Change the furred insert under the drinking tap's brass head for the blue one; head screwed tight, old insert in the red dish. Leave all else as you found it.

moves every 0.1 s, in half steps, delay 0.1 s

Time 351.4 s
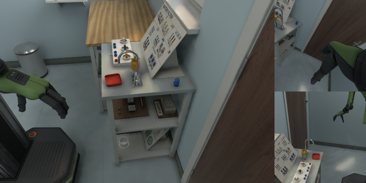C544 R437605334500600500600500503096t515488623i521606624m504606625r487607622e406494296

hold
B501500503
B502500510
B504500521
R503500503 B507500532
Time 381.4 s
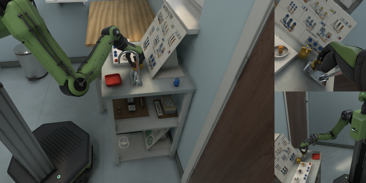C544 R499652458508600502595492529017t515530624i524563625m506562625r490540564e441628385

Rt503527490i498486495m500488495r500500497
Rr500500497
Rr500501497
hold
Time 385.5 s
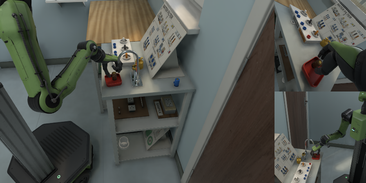C544 R470661448515599495571492570040t515519624i524574625m506574625r490540566e420629364

R506446523501508502500
R513436544505512503500
R526436562507514505500
R541442565506518508500
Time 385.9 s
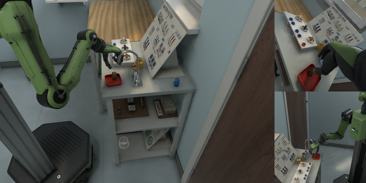C544 R472649454514599497575491565041t515519624i524574625m506574625r490540566e424631372

R566454542504524505500
R587466511500530500500
R597476482496532498500
R597484466493534495500
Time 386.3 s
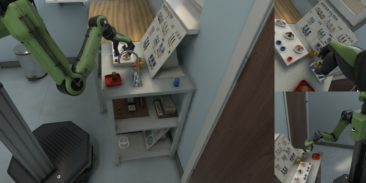C544 R487640461511599496587492549041t515519624i524574625m506574625r490540566e436631390

R596488459493534495500
R598490458493534495500
R599490457493534498500
R598490458493534498500
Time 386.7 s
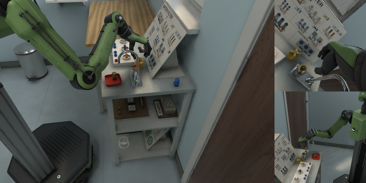C544 R508638453511599488596492526041t515519624i524574625m506574625r490540566e450623390

R598490458496534498500
R596494456500534497500
R595508458503532497500
R593526462507530499500
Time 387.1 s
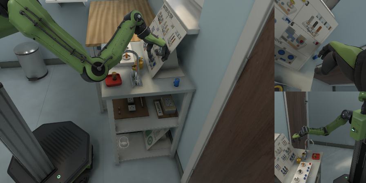C544 R529636444508598484600492501041t515519624i524574625m506574625r490540566e460615392

R584548469512524498500
R570560475513518497500
R552558481510512497500
R531548487510508497500
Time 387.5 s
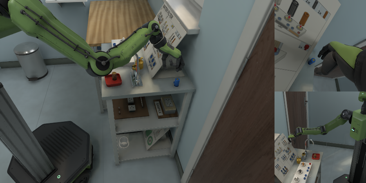C544 R546647438506599490598493483041t515519624i524574625m506574625r490540566e465611395

R513528494
hold
hold
R498500501
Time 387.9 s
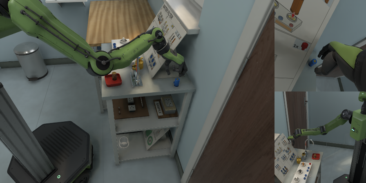C544 R549652437507600493598492481041t515519624i524574625m506574625r490540566e465611396

R501502502
R511504501500498500500
R523508502500496500500
R524522501502496499500
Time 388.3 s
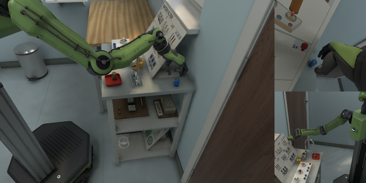C544 R550652437507600494598492482041t515519624i524574625m506574625r490540566e465611396

R518534500504498499500t500502500i500498500m500498500
R510542500504498499500t500504500i499498500
R503538500504496499500t500502500
R499524498t500504500i500498500m500498500
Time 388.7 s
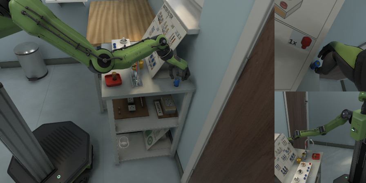C544 R554660437507600496598492484036t515521624i524573625m506573625r490540566e466610399

Rt500499500i501500500m500501500
Rt500499500m500501500
Rt500503500i500496500m500496500
hold
Ri500495500
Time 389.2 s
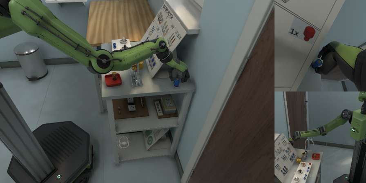C544 R554662437508600497598492485032t515523624i524570625m506570625r490540566e465611399

Rt499503500i500495500m500496500
Rt499503500i500495500m500496500
Rt500503500i500495500m500496500
Rt500503500i500495500m500496500
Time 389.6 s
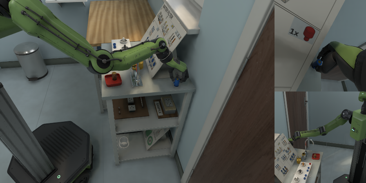C544 R554662437508600497598492485023t515527624i524564625m506566625r490540566e465611399

Rt500499500i499500500m500496500
Rm500495500
Rt500501500i500498500m500501500
Rt501508499i500495499m500499499
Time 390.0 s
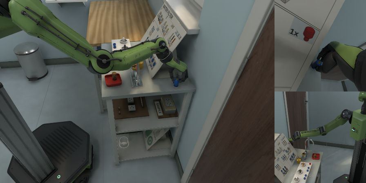C544 R554662437508600497598492485021t515526624i523563626m506561625r490540566e465611399

Rt501512498i499494499m500498499r500500497
Ri499494498m500496498
Rt501511497i499493498m500495498r500500497
Rr500500497
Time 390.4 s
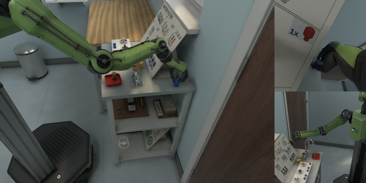C544 R554662437508600497598492485018t515529624i524562626m506562625r490540563e465611399

hold
Rm499496499r500500497
R498496501
R493474504497502500500r500501497
